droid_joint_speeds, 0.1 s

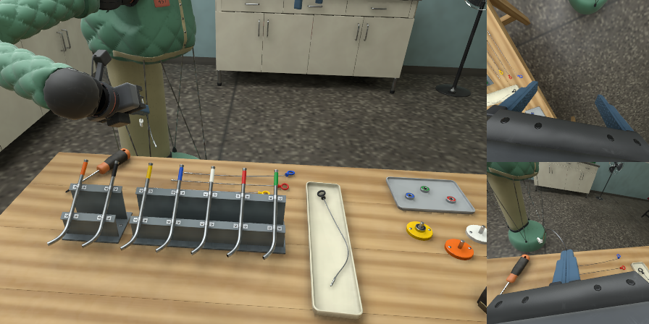R joints 72 73 -71 76 144 -102 56, 717 -609 208, -22 84 -50, 80 45 40, 0. L joints 106 18 -88 84 -75 98 -113, 813 -66 384, 0 0 -100, 0 100 0, 110. Torso joints 639. Camera 1365 -1078 568, -51 67 -54, 79 62 2

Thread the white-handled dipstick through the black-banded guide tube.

[-0.13, 0.23, -0.02, 0.08, 0.30, 0.32, 0.52, 1.00, 0.00, 0.00, 0.00, 0.00, 0.00, 0.00, 0.00, 0.00, 0.000]
